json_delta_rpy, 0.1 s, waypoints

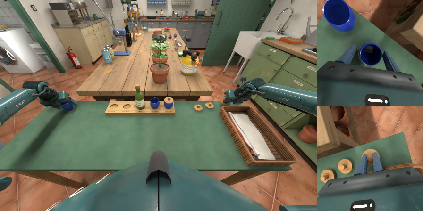R 603 -431 847, 49 -4 -87, -8 -100 0, 17. L 579 572 833, 40 15 -91, 38 -93 1, 78. Base. Head 0 45. Camera 111 0 1298, 71 0 -71, 0 -100 0

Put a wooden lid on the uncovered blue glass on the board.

{"right": {"position": {"x": -1.1, "y": 1.8, "z": 16.6}, "rotation": {"roll": 0.0, "pitch": 0.0, "yaw": 0.5}, "grip": 0.13}, "left": {"position": {"x": -0.1, "y": 0.1, "z": 0.1}}, "base": {"forward": -0.2, "left": 0.7, "turn_left": 0.0}, "head": {"pan": 0.1, "tilt": -0.1}}
